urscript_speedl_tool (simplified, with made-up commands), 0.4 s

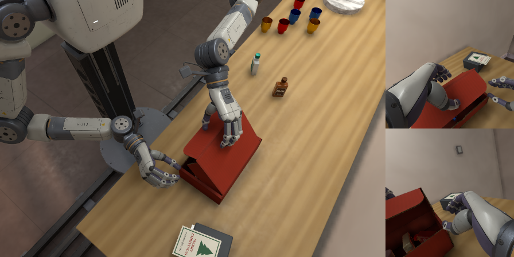R -51 728 274, 89 39 -22, -7 -36 -93, 28, tips 15 25 124, 21 68 125, 4 68 125, -12 69 121, -28 71 109. L 64 632 350, -21 91 -35, -62 15 77, 64, tips 16 -7 124, 21 -86 125, 4 -86 125, -13 -86 122, -27 -89 109. Base. Camera 823, 0 86 51, 100 0 0

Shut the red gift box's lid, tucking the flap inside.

right: speedl(in_tool([-0.017, -0.007, 0.007, 0.00, 0.00, 0.00]), a=5)
right: rq_move(180)
right: set_thumb([-0.003, -0.001, 0.000])
right: set_index([0.000, 0.000, 0.000])
right: set_middle([0.000, 0.000, 0.000])
right: set_ring([0.000, 0.000, 0.000])
right: set_little([0.000, 0.000, 0.000])
left: speedl(in_tool([-0.042, 0.016, 0.080, 0.16, -0.03, -0.04]), a=5)
left: rq_move(85)
left: set_thumb([-0.005, -0.001, 0.001])
left: set_index([0.000, 0.000, 0.000])
left: set_middle([0.000, 0.000, 0.000])
left: set_ring([0.000, 0.000, 0.000])
left: set_little([0.000, 0.000, 0.000])
set_base([0.000, 0.000, 0.000])
